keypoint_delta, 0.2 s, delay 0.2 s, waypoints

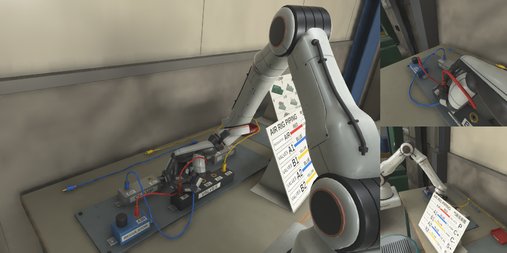R -6 566 720, -19 81 -55, -95 -1 31, 0, tips 27 51 154, 26 81 157, 9 64 89, -15 61 80, -31 59 72. Base. Camera 627, 2 42 91, 100 -5 0

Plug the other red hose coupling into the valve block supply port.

R501493500495500502503500499t501523488i505476486m500500500r500500500l501499501 B500500500
